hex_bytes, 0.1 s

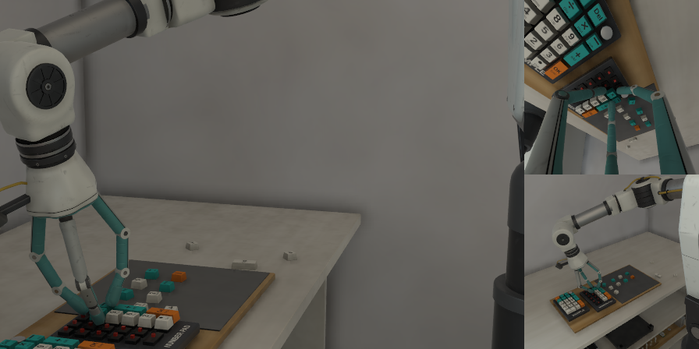R -195 350 944, 17 94 28, -23 -24 94, 24, tips 0 -19 200, 16 9 200, -16 10 200. Base. Camera 399, 0 20 98, 100 -1 0

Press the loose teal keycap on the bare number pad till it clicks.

7FB8077FE88E892804E888008268007E67F38008197F3800800800800
